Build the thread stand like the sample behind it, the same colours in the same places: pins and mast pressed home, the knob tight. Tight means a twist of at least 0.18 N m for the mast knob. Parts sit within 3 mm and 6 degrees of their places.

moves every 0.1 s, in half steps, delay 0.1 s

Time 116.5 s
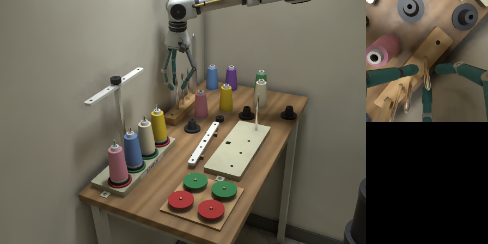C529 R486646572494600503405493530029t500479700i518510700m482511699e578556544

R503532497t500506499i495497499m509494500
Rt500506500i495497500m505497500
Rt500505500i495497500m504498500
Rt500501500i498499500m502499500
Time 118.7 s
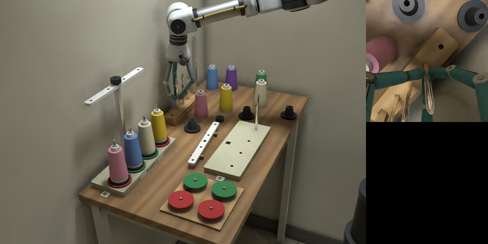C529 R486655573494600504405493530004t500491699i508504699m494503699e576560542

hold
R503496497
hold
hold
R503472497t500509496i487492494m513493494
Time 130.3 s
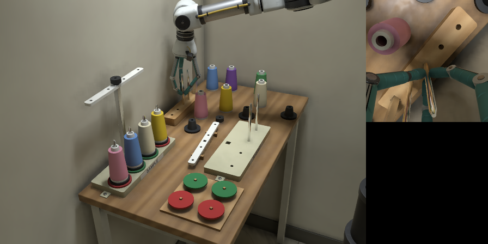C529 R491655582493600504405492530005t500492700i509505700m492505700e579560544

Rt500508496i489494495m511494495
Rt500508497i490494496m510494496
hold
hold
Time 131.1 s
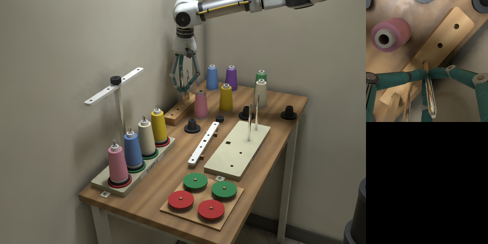C529 R491651582493600504405492531003t500493699i507504699m493504699e580559545

R516400441
R525428408i483491493
R534462381
R535484368
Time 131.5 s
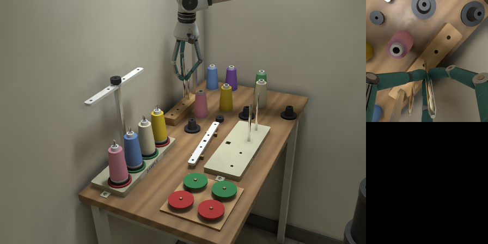C529 R494637573493600505405492530002t500494699i508504699m493504699e588552550

R539500361
R540506363
R547508364e534510510
R553508366e534506510
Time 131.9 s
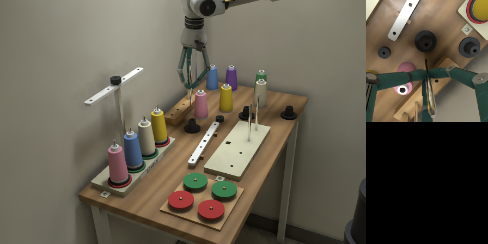C529 R499637552493600505405492530002t500494699i507504699m493504699e596553553

R563508370
R572508376
R583510381
R589508386
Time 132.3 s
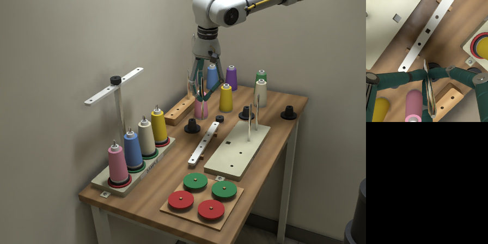C529 R509638532493600505405492531002t500494699i507504699m493504699e601555555

R593508390
R594510393
R592514395e537520501
R588522402e531522499
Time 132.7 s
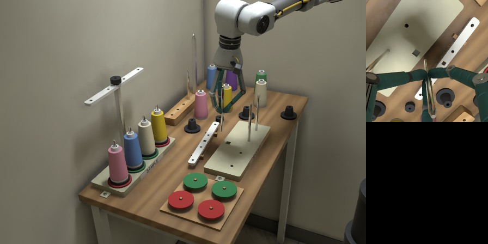C529 R524640515493600505405491530002t500494699i507504699m493504699e608558556

R568534424t500511496i483492493m517491492e523524496
R545542449500498500500e517528494
R522536474e510518495
R509520487
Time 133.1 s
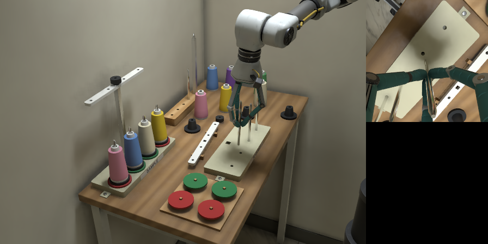C529 R534647504493600505405492530002t500494699i507504699m493504699e612563555

hold
hold
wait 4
R500498500
hold
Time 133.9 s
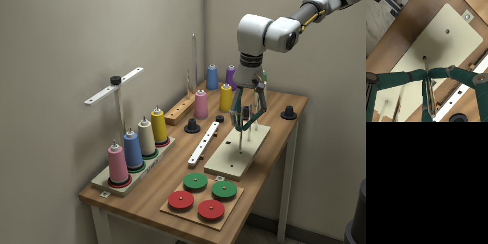C529 R535648503493600504405492530002t500494699i507504699m493504699e612563555

hold
hold
R500500497
R501502496499500499500
R504504496497500497500
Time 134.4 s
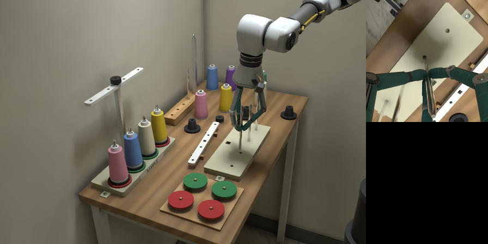C529 R535648504493600504405492530002t500494699i507504699m493504699e612563555

R504506496
R503508497
R501512496t500510496i482492492m518492492
R500514497
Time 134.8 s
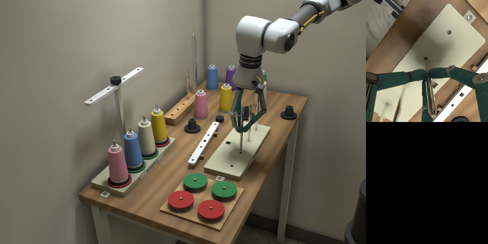C529 R535649503494600503405493530002t500494699i507504699m493504699e612564555

R500514497
R500512497
R500510497
hold
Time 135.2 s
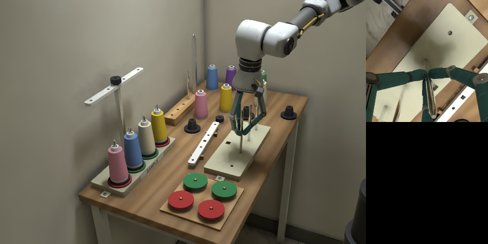C529 R535652503494600503405493530003t500494698i507505699m493505699e612565554

hold
hold
R503506497
R504512496
R504516496
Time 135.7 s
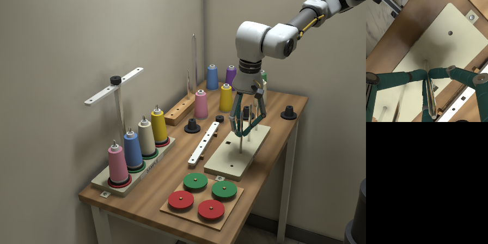C529 R535653503494600503405493530002t500494698i507505699m493505699e612565554

R504518496
R501516496
R503518497
R503516497
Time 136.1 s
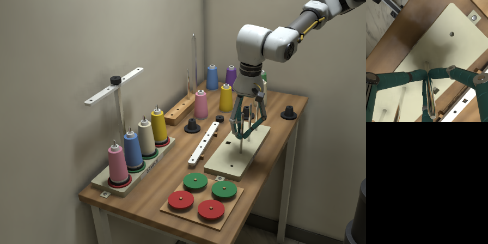C529 R535655503494600503405493530002t500494698i507505698m493505699e612566554

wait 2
R503506497t500507498i487494495m514494495
R503504497t500502500i495498499m505498499
R501502499t500499500i501500500m499500500
R500496497t500499500i501500500m499500500
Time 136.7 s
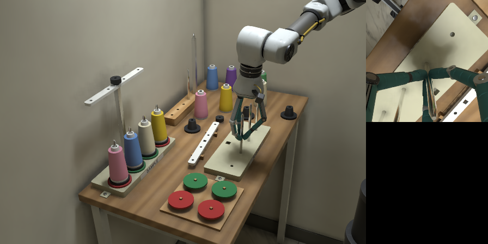C529 R535656503494600503405493530004t500494699i508505699m493505699e613567554

R500480497t500498500i501501500m499501500
R500456497t500497500i501501500m498501500
R501422496t500493500i504503500m495503500
R500392497t500489500i508505500m491504500e505450518
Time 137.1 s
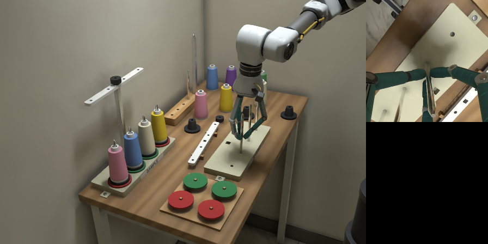C529 R535652503494600503405493530009t500491698i510506699m490507699e613565554

R497372503t500490501i507504500e502434521
R489370515
R468400544501498501500
R443438573501496501500t500499500i501500500
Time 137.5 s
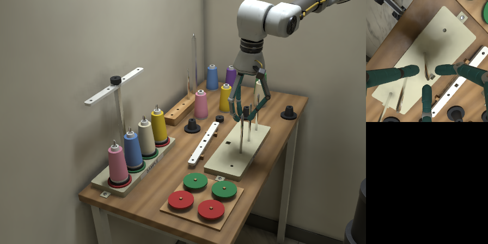C529 R535636504493600503405493530028t500480699i517511699m482510699e612558557

R427472599
R418488609501496501500
R415496612
R415498615503496503500e473488497
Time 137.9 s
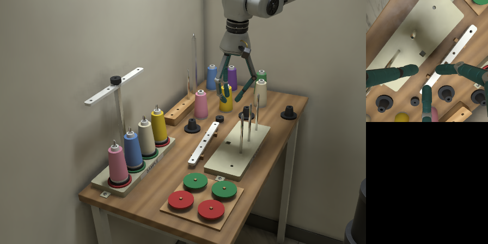C529 R523629520493600503404492528029t500479699i518511699m482510699e610552557

R421498618e470484497
R425498622504496501500
R435498626
R444500628504496501500
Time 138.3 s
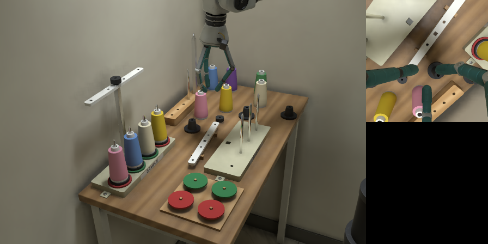C529 R512629536492600504404492526029t500479699i518511699m482510699e606550557

R454500635
R461498636503496503500
R467498639
R473498638503496503500
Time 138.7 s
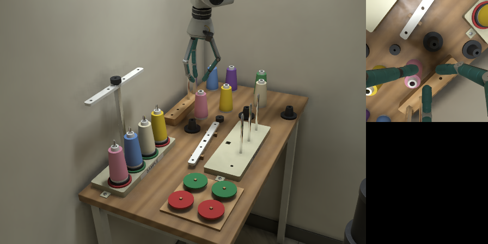C529 R503629560492600505403491524029t500479699i518511699m482510699e600550555

R476498638e458494486
R477498634504496504500e451492485
R479498614
R484498591
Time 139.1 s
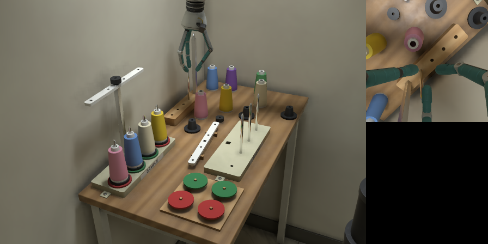C529 R499629580491599505403490522029t500479699i518511699m482510699e595549554

R491496557
hold
R500496508503500500500
hold
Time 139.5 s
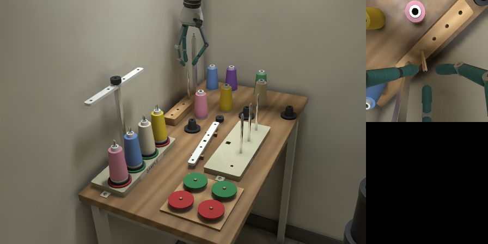C529 R497630592490599506403489521029t500479699i518511699m482510699e589548552

R501498496
hold
R501502496
R501524496
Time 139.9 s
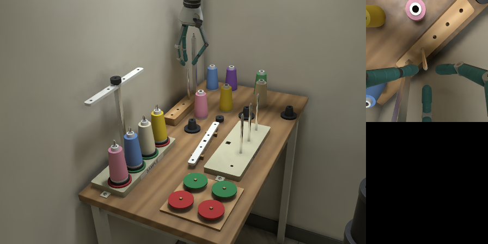C529 R496630593490599506403489521029t500479699i518511699m482510699e589548552

R501554496
R501590496
R500614497
R503616497
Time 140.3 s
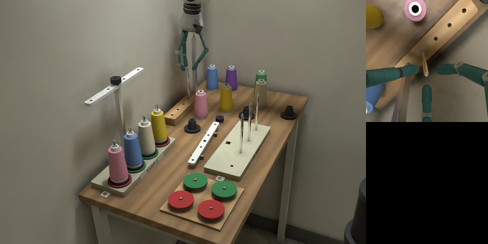C529 R496637592490599506403489521029t500479699i518511699m482510699e588552550

R501598496t500502500i499499500m502499500e471544473
R501562496t500508500i494496500m507496500
R501530496t500503500i499499500m501499500
R503510497t500504499i494497499m506497499
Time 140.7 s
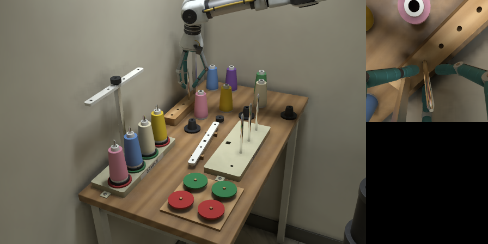C529 R496654592490599506403489521020t500484699i515509699m486508699e584559546

Rt500502500i499500500m502499500
Rt500504501i497498501m504498501
Rt500503501i498498501m503498501
Rt500505500i497498500m504498500
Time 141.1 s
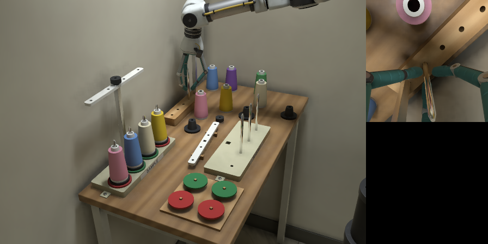C529 R496655592490599506403489521015t500486699i513508699m488507699e584560546

Rt500506500i495498500m505497500
Rt500505500i496498500m505497500
Rt500505500i496498500m505497500
Rt500504498i496497498m505497497
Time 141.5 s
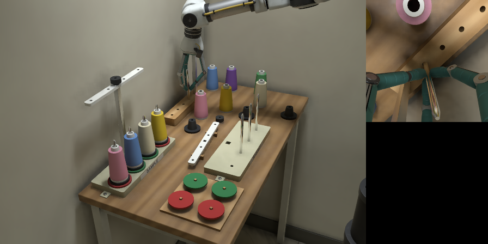C529 R496655592490599506403489521005t500492700i509506700m493504700e584560546

Rt500507497i490494496m510494495
Rt500508496i489493495m511494494
Ri489494495
Rm510495496
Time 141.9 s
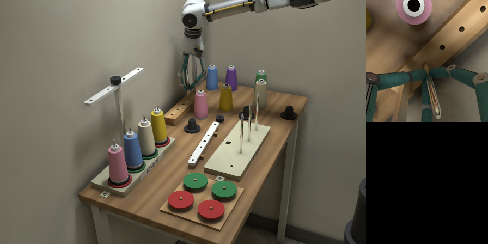C529 R496655593490599506403489521003t500493699i509505700m494503699e584560546

hold
Ri490494496
hold
hold
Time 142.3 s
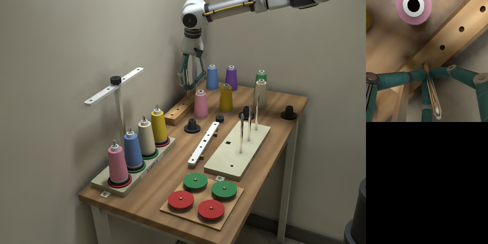C529 R496655592490599506403489521003t500494699i509505699m494504699e584560546

hold
hold
R503494494
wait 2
R503494497
hold
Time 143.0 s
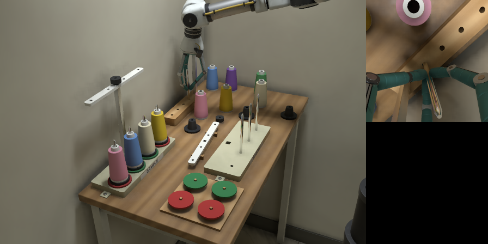C529 R496655592490599506403489521003t500494699i509505699m494504699e584559547

hold
R503470497t500510496i484491493m516493493
R503442494t500512496i482490492m517492493
R499406483
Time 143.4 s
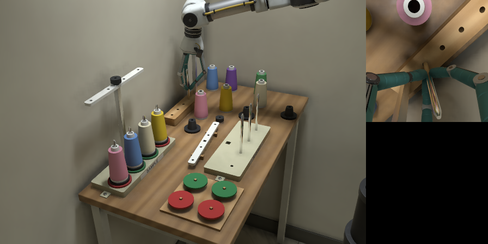C529 R497653592490599506403489521002t500494699i509505699m494504699e585558548

R497388462
R493404425m518492492
R490436390e528476517
R486472365e516492509
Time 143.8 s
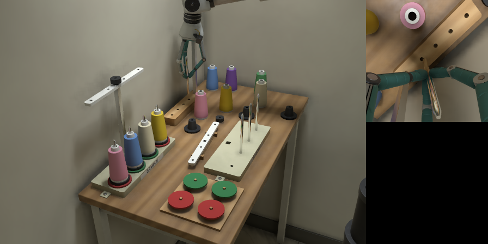C529 R496640588490599507403489521002t500494699i509505699m494504699e589553551

R485496355e504506501
R484508349e496514496
R484514346499500499500e487518491
R488514345e485518489
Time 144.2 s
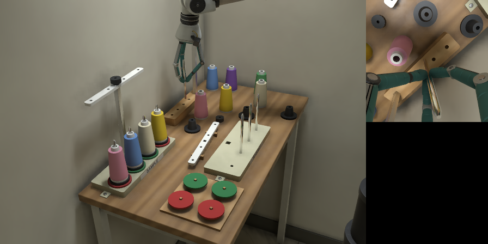C529 R494637567490599507403489521002t500494699i509505699m494504699e592553552

R496514346e485520489
R508514350e491520492
R524516350
R543516357
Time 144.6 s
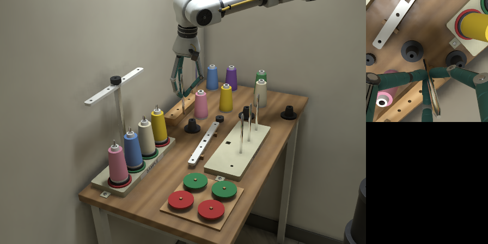C529 R493640540491599507403489521002t500494699i509505699m494504699e589556550

R560516362
R574514370
R584514374e528522505
R592516378
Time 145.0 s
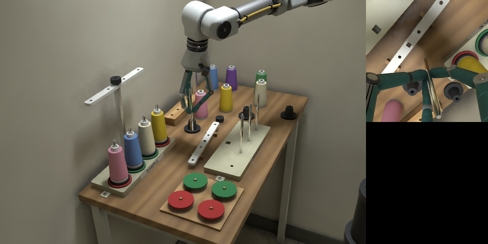C529 R502643519490599507403489521002t500494699i509505699m494504699e593561550

R593516379
R595516380t500510496i481490491m518492492
R590514382
R580512397e505526491
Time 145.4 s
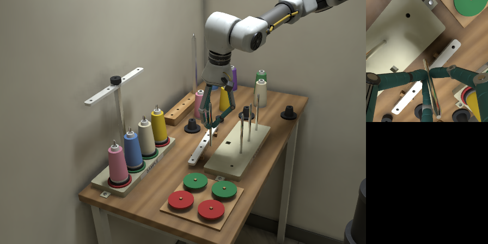C529 R516646500490599507403489521002t500494699i509505699m494504699e596566550

R563508417e503520491
R540504448499500499500
hold
hold
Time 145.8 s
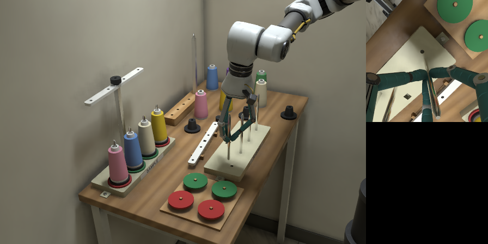C529 R526647488490599507403489521002t500494699i508505699m494504699e596569548

hold
hold
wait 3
R499500499
hold
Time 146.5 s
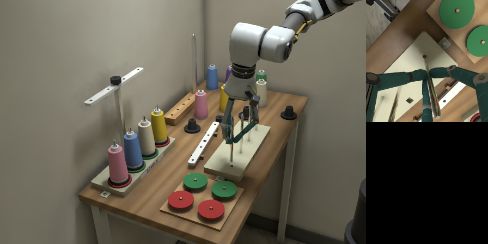C529 R526648487491599506403490521002t500494699i508505699m494504699e596569548

hold
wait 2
R503500497i481491491m518493492
R507502495497500503500
R508506497496500504500
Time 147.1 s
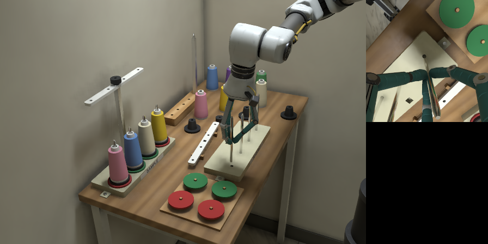C529 R526648487491599506403490521002t500494699i508505699m494504699e596569548

R508508497
R504512496
R501512496
R500514497
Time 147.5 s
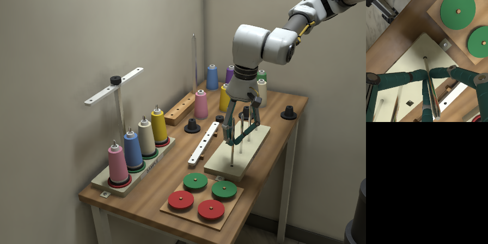C529 R527649487489599504403488522002t500495699i508506699m494504699e598570549

R500514497
R500512497
R500508497
hold
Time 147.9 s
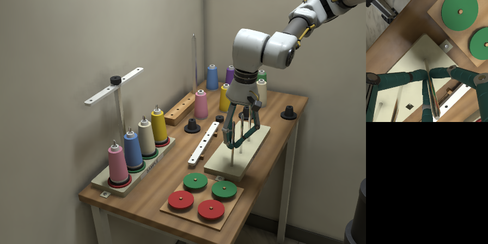C529 R527652487489599504403488522002t500495699i508506699m494504699e599571548

hold
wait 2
R501504496
R501510496
R501514496
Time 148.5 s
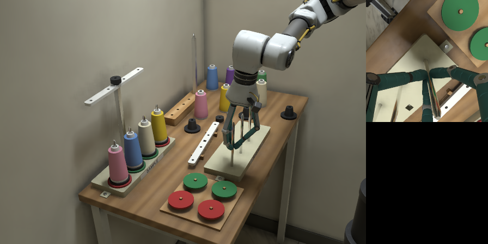C529 R527653487489599504403488522002t500495699i508506699m494504699e599572548

R503516497
R504516496
R506518497
R506516497t501509497m518493493
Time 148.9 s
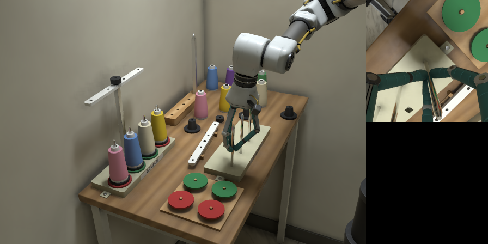C529 R527655487489599504403488522002t500495698i508506699m494504699e599572548

hold
hold
hold
hold
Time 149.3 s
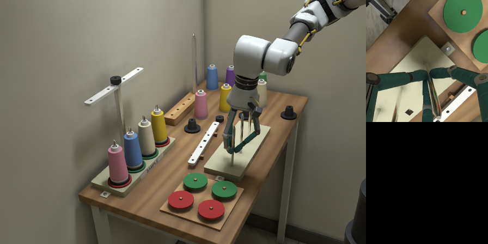C529 R527656487488599504403488522002t500495698i508506699m494505699e599573548

R503504497t500504499i490495497m509497497
R501502499t500499500i500500501m500500501
R501500499i501500500m499500500
R500496497t500498500i501500500m499501500
R500480497t500498500i501501499m499501499
R500458497t500497500i502501499m498501499
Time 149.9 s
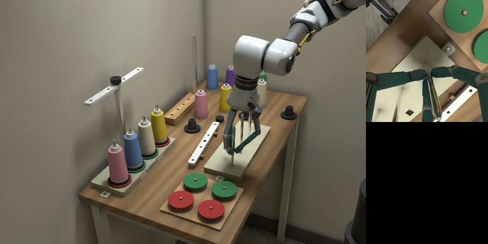C529 R527655486489599504403488522007t500493699i511507699m492506699e599573548

R501422499t500490501i508504500m493504500
R501394496t500488501i509504501m490505501e494446521
R497376494499496499500i506503501
R492380488500492497500t500498500i500499500m498501500
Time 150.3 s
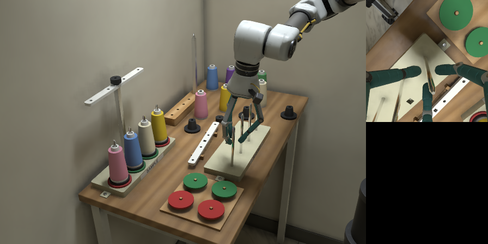C529 R527642486489599504403488521028t500480700i519511699m483510700e598566550

R476418475500486494500t500495500i503502500m495502500
R460466458500480494500t500489500i508504500m491505500
R437516439498476493500t500484500i513508500m487507500
R422544425498474493500t500483500i515508500m485508500
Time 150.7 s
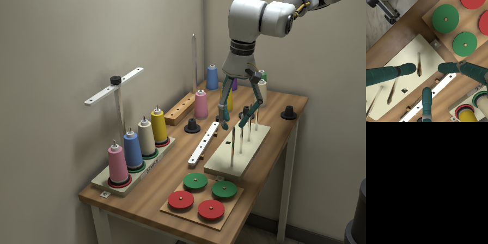C529 R524632483491600503401490514043t500472700i524514700m476514700e592562550

R412562416500474492500t500484500i515508500m485508500
R409568413501474493500i509505500m490506500e397528423
R409570410500472494500
R409570410500472494500i501501500
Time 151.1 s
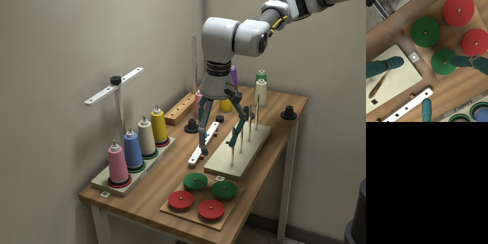C529 R508644468496600501400496498080t500453700i540523700m460523700e572567536

R409568413498472496500
R410568414498474496500
R424558426498478496500
R440546439500482497500
